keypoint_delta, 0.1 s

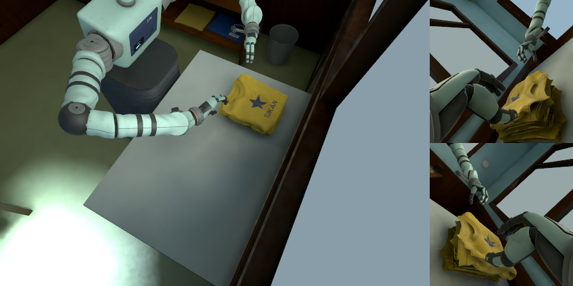R 22 766 511, 49 79 37, 62 -61 48, 40, tips 13 13 104, 18 66 105, 3 66 105. L 147 769 750, -2 74 -67, 2 67 74, 41, tips 13 -13 104, 18 -66 105, 3 -66 105. Base. Camera 912, 1 91 42, 100 -1 0

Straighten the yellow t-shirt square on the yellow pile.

R496493496503498503497503498t500500500i500500500m500500500 L501494506499496496499502502t500500500i500500500m500500500
